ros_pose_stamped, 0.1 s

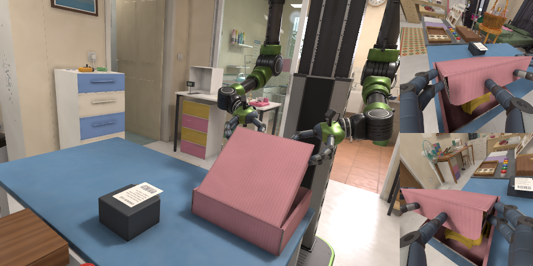R 485 -86 956, 77 46 -44, 46 -88 -11, 77, tips 0 -43 146, 12 59 147, -12 44 146. L 485 89 956, 76 -47 -45, -47 -88 12, 79, tips 0 43 147, 12 -59 147, -12 -47 147. Base. Camera 1237 244 1188, -79 -54 -28, -58 81 8
right_pose: {position: {x: 0.4852, y: -0.0865, z: 0.9561}, orientation: {x: -0.831, y: -0.176, z: -0.498, w: 0.173}}
right_gripper: {position: 0.0774}
right_thumb: {thumb_x: 0.0000, thumb_y: -0.0432, thumb_z: 0.1457}
right_index: {index_x: 0.0115, index_y: 0.0587, index_z: 0.1467}
right_middle: {middle_x: -0.0115, middle_y: 0.0440, middle_z: 0.1464}
left_pose: {position: {x: 0.4852, y: 0.0890, z: 0.9560}, orientation: {x: 0.832, y: -0.177, z: 0.495, w: 0.176}}
left_gripper: {position: 0.0786}
left_thumb: {thumb_x: 0.0000, thumb_y: 0.0429, thumb_z: 0.1468}
left_index: {index_x: 0.0115, index_y: -0.0588, index_z: 0.1465}
left_middle: {middle_x: -0.0115, middle_y: -0.0469, middle_z: 0.1466}
base: {forward: 0.0000, left: 0.0000, turn_left: 0.000}

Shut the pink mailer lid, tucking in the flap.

right_pose: {position: {x: 0.4773, y: -0.0861, z: 0.9385}, orientation: {x: -0.819, y: -0.183, z: -0.518, w: 0.164}}
right_gripper: {position: 0.0620}
right_thumb: {thumb_x: 0.0000, thumb_y: -0.0422, thumb_z: 0.1450}
right_index: {index_x: 0.0115, index_y: 0.0588, index_z: 0.1467}
right_middle: {middle_x: -0.0115, middle_y: 0.0367, middle_z: 0.1463}
left_pose: {position: {x: 0.4778, y: 0.0885, z: 0.9393}, orientation: {x: 0.820, y: -0.187, z: 0.515, w: 0.166}}
left_gripper: {position: 0.0746}
left_thumb: {thumb_x: 0.0000, thumb_y: 0.0427, thumb_z: 0.1469}
left_middle: {middle_x: -0.0115, middle_y: -0.0389, middle_z: 0.1467}
base: {forward: 0.0000, left: -0.0002, turn_left: 0.000}
